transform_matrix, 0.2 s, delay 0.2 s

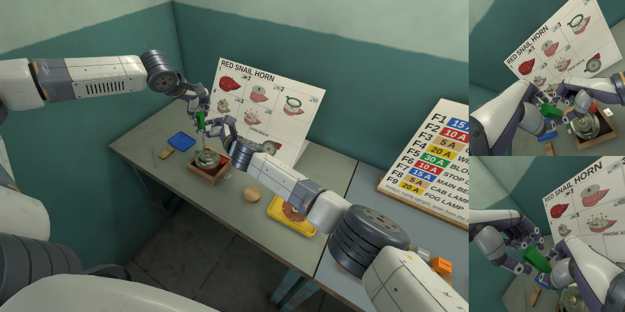R 591 357 164, -4 95 -31, 100 4 0, 11, tips 15 28 124, 15 64 125, 7 44 63, -10 42 56, -22 42 51. L 591 360 205, -1 0 -100, -99 12 1, 25, tips 15 -19 124, 15 -74 125, 6 -44 74, -10 -40 66, -22 -39 60. Base. Head 24 48. Camera 122 32 646, 61 27 -74, 41 -91 0
right matrix: -0.012 0.999 -0.042 0.591 0.308 0.044 0.950 0.357 0.951 -0.002 -0.309 0.164; gripper: 0.011; thumb: 0.015 0.028 0.124; index: 0.015 0.064 0.125; middle: 0.007 0.044 0.063; ring: -0.010 0.042 0.056; little: -0.022 0.042 0.051
left matrix: -0.118 -0.993 -0.005 0.591 -0.993 0.118 0.003 0.360 -0.003 0.006 -1.000 0.205; gripper: 0.025; thumb: 0.015 -0.019 0.124; index: 0.015 -0.074 0.125; middle: 0.006 -0.044 0.074; ring: -0.010 -0.040 0.066; little: -0.022 -0.039 0.060
base: 0.000 0.000 0.000
head: 0.420 0.838

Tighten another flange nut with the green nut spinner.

right gripper: 0.000; thumb: 0.016 0.040 0.121; index: 0.017 0.052 0.122; little: -0.021 0.041 0.052
left matrix: 0.609 -0.793 0.001 0.593 -0.793 -0.609 0.004 0.361 -0.003 -0.003 -1.000 0.206; little: -0.021 -0.039 0.060
head: 0.418 0.837
